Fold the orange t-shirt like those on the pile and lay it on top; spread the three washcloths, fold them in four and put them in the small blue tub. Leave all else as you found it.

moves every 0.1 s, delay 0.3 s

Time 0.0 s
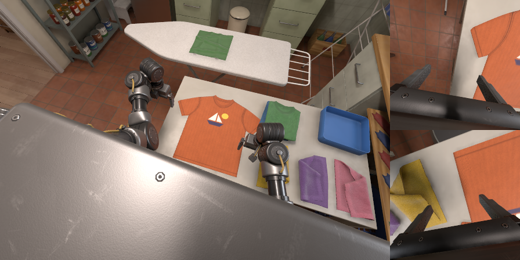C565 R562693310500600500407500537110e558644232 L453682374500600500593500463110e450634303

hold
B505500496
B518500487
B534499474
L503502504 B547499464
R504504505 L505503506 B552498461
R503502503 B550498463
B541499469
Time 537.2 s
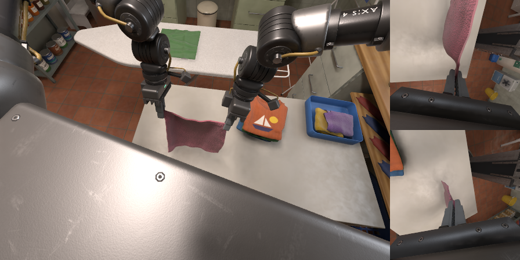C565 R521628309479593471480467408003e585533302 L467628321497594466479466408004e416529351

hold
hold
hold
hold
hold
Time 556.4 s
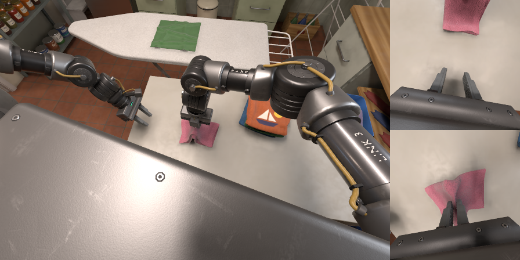C565 R498659330501600506596500473010e549570305 L445665338549586489478500402039e368563326

R509465505497500501500e507459503
R511463506497500501500e508460501 Le501499501
R511466505e508463500
R507479503498500500500e503475499
R503491502499500500500e500488499
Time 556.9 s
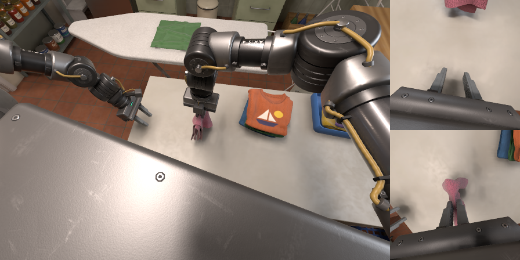C565 R502643332500600502596500473010e552554307 L445665338549586489478500402039e368563326

hold
hold
hold
R500500499
hold
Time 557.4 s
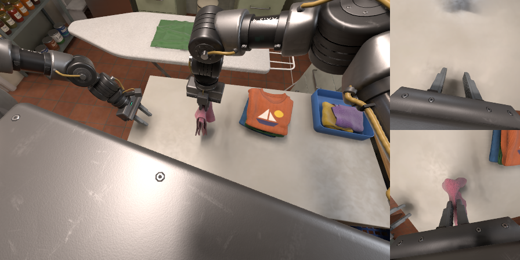C565 R504635333500600500596500473010e554543307 L445664338549586489478500402039e368562326

hold
hold
hold
hold
hold
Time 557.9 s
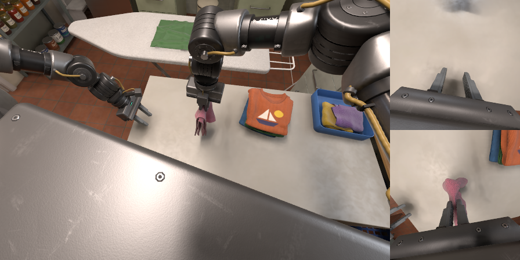C565 R504635333500600500596500473010e554543307 L445664338549586489478500402039e368562326

hold
hold
hold
hold
hold
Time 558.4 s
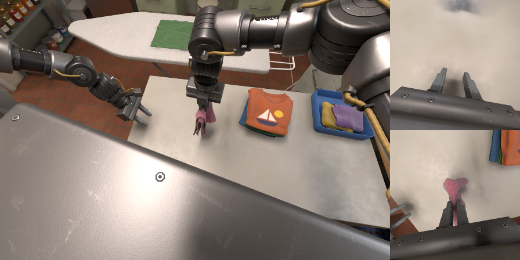C565 R504635333500600500596500473010e554543307 L445664338549586489478500402039e368562326

hold
hold
hold
hold
hold
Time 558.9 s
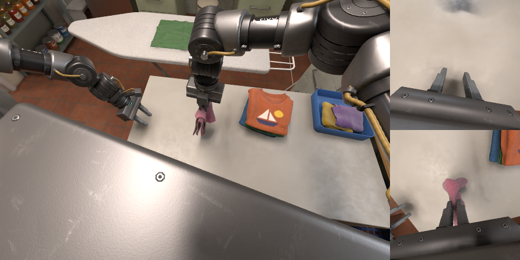C565 R504635333500600500596500473010e554543307 L445664338549586489478500402039e368562326

hold
hold
hold
hold
hold
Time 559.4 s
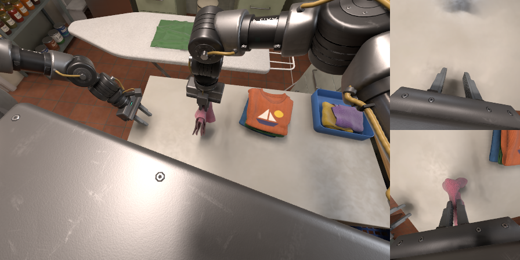C565 R504635333500600500596500473010e554543307 L445664338549586489478500402039e368562326

hold
hold
hold
hold
hold
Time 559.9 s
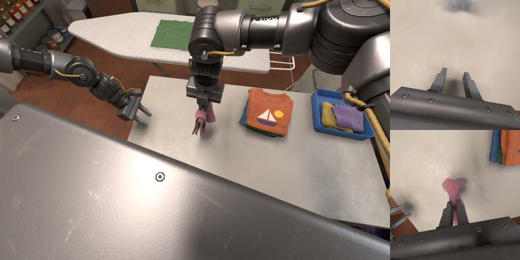C565 R504635333500600500596500473010e554543307 L445664338549586489478500402039e368562326

hold
hold
hold
hold
hold
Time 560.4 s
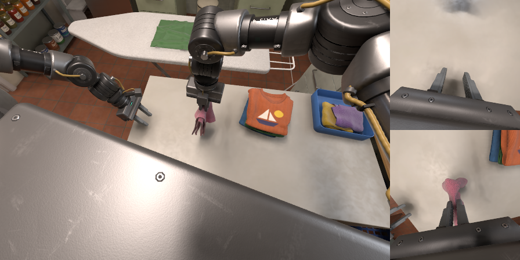C565 R504635333500600500596500473010e554543307 L445664338549586489478500402039e368562326

hold
hold
hold
hold
hold
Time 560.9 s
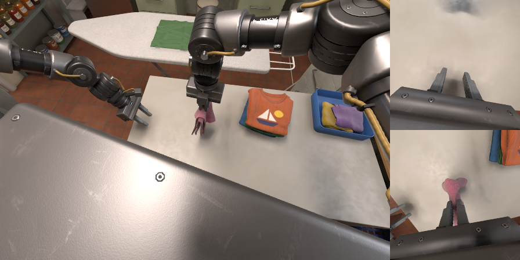C565 R504635333500600500596500473010e554543307 L445664338549586489478500402039e368562326

R515493499
R529487499500500499500
R537484500500500499500
R538484499500500498500e529480496
R538485499500500498500e527474494
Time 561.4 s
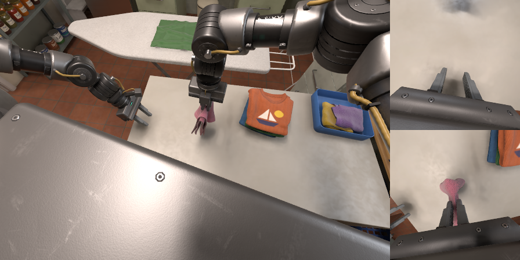C565 R508633333500600501596500473010e556542307 L445664338549586489478500402039e369562326

R538486499500500498500
R539488500500500498500
R539490500500500498500
R541492501
R541494501500500498500
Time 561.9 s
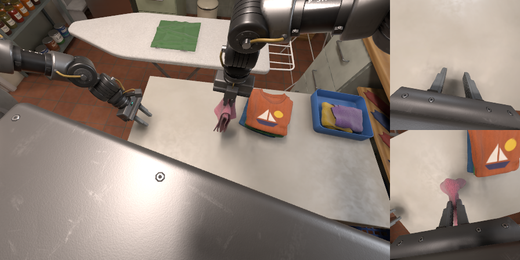C565 R527626333503600501596497473010e572532305 L445665338549586489478500402039e369563326

R543496501500499497500
R544497502500499495500
R545497502500499495500
R545497503500499495500
R546498504501498495500
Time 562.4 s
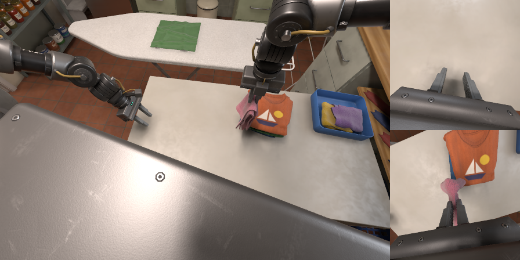C565 R548623333507600501596494474010e586528300 L445665338549586489478500402039e368563326

R548499504501498495500e518493490
R549498504500499495500
R548498504500499495500
R548499505500499495500
R549499505500499495500
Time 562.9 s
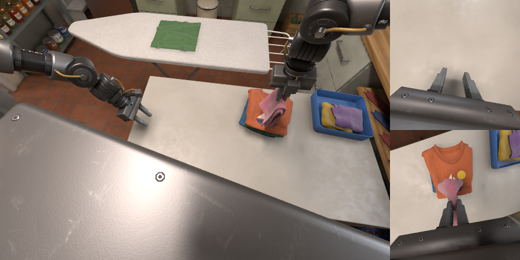C565 R575622335516599502596485476010e599525294 L445665338549586489478500402039e368563326

R550498505500499495500
R550499505501499495500
R549499504501499494500
R547499504500499494500
R546499504500499495500
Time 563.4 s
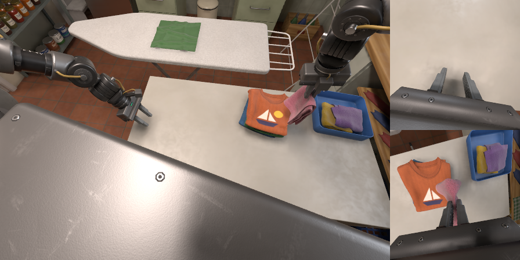C565 R597621337524597502595477478010e606525290 L445665338549586489478500402039e368563326

R546500503500499495500
R546500502500499494500
R546501502500499493500
R547503503500499493500
R547505503500499493500e511518496
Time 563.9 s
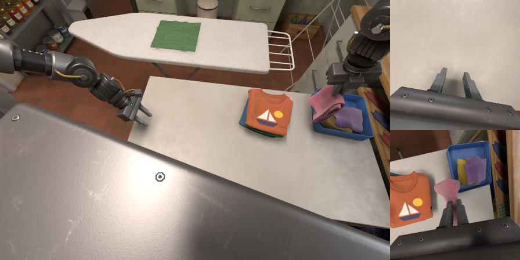C565 R622621339532595502593469479009e613526286 L445665338549586489478500402039e369563326

R548506502500499493500e512521496
R549507501500500493500e508519498
R547507502500500493500e505520500
R544507503500499493500e505524500
R540508502500499493500e504525501
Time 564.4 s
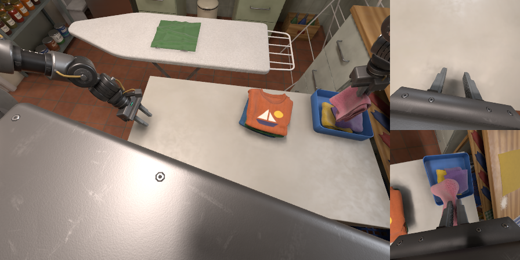C565 R646624340543590502589458481009e617533284 L445665338549586489478500402039e369563326

R537509501500499493500e503526501
R532508500500499493500e502524501
R527508500500500493500e500522502
R522507500500500494500e498520503
R518507500499500495500
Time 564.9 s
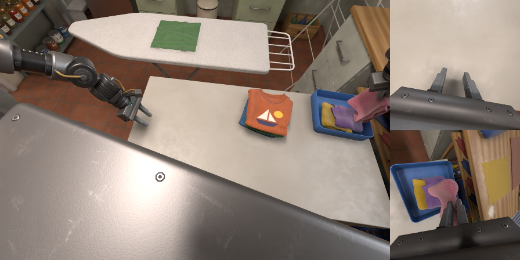C565 R668628341553585502584448482009e619545284 L445665338549586489478500402039e368563326

R516508499499500496500
R514507500500500497500
R511508500500500497500
R508508499499499497500
hold
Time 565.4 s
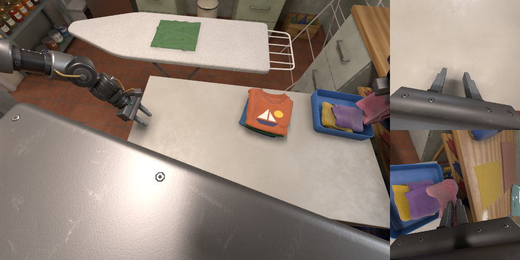C565 R678631340560580501579441482009e617554286 L445664338549586489478500402039e368563326

R502501500500500498500
hold
R500500499
hold
hold
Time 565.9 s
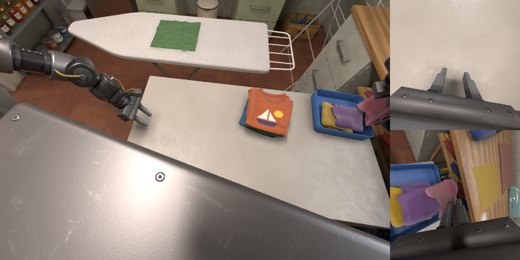C565 R681634340563578501577438483009e616558287 L445664338549586489478500402039e368563326

hold
hold
hold
hold
hold
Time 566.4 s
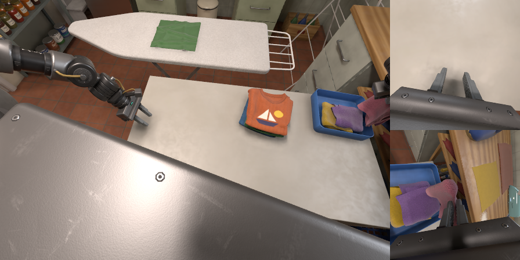C565 R681634340563578501577438483009e616558287 L445664338549586489478500402039e368563326

hold
hold
hold
hold
hold
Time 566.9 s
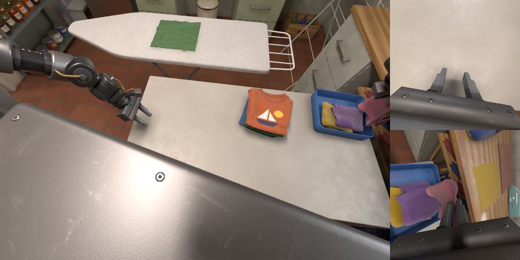C565 R681634340563578501577438483009e616558287 L445664338549586489478500402039e368563326

hold
hold
hold
hold
hold
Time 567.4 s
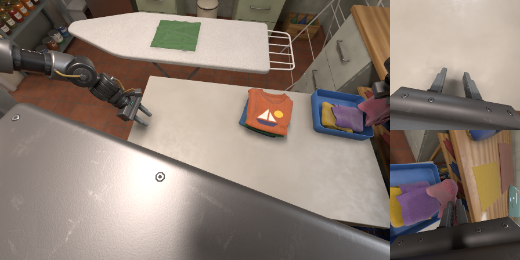C565 R681634340563578501577438483009e616558287 L445664338549586489478500402039e368563326

hold
hold
hold
hold
hold
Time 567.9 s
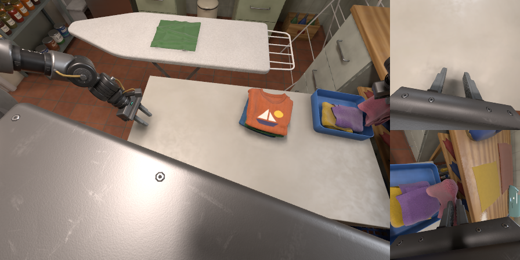C565 R681634340563578501577438483009e616558287 L445664338549586489478500402039e368563326

hold
hold
hold
hold
hold
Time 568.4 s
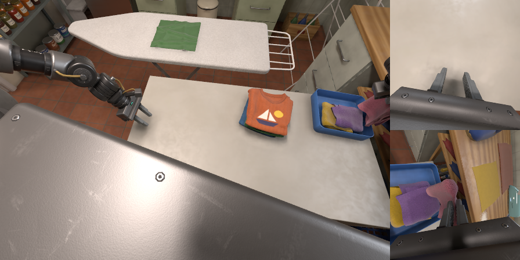C565 R681634340563578501577438483009e616558287 L445664338549586489478500402039e368563326

hold
hold
hold
hold
hold
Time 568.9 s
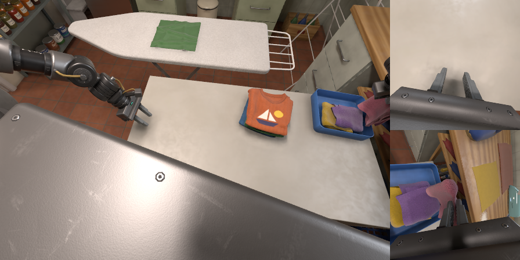C565 R681634340563578501577438483009e616558287 L445664338549586489478500402039e368563326

R509501499499500497500
R517502498498500493500
R519503498498500490500
R517503498498500489500
R513504499498500490500
R509506499499499491500e484526504
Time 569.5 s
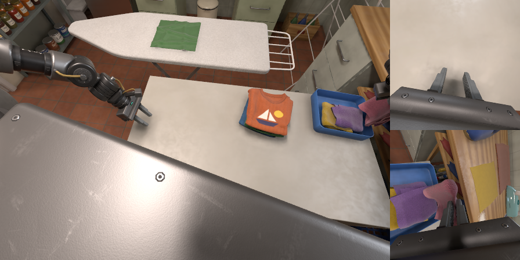C565 R684634340566575500574435484008e613562289 L445664338549586489478500402039e368563326

R505507500499499493500e494514499
R504508499e501507497
R503513497e501508497
R502515500500500500500
R501517500
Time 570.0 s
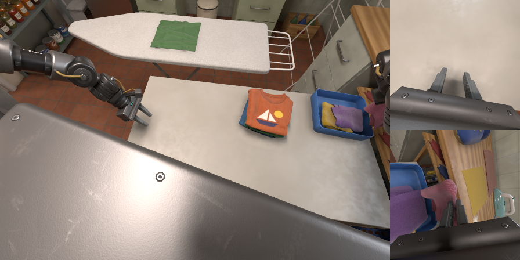C565 R690637339577564499563424486008e606573291 L445665338549586489478500402039e369563326

R501517500
R501511500
hold
hold
hold
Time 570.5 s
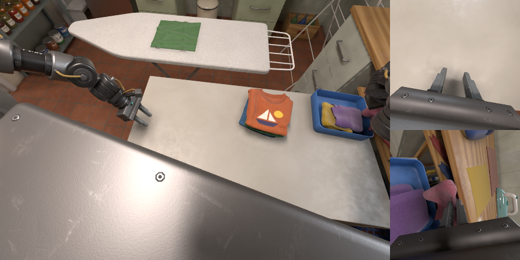C565 R691645338577564497563423486008e607577289 L445665338549586489478500402039e369563326

hold
hold
R500499500
hold
hold
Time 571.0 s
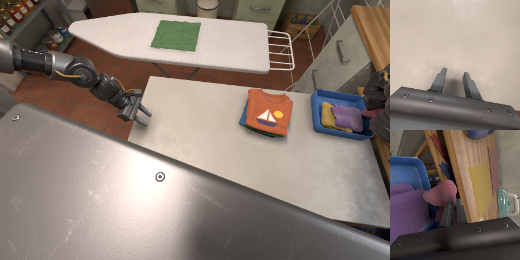C565 R691646338577564498563423486008e607578289 L445665338549586489478500402039e369563326

hold
hold
hold
R492500502e506498497
R485500503e511496494
R481500503e510496494
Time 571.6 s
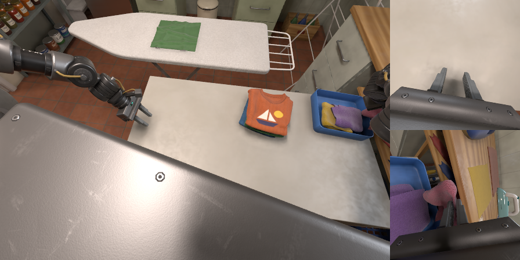C565 R691646338577564498563423486008e607578289 L445665338549586489478500402039e368563326

R482501502e506497497
R480502504e502499499
R481502504
R481502504
R481503503
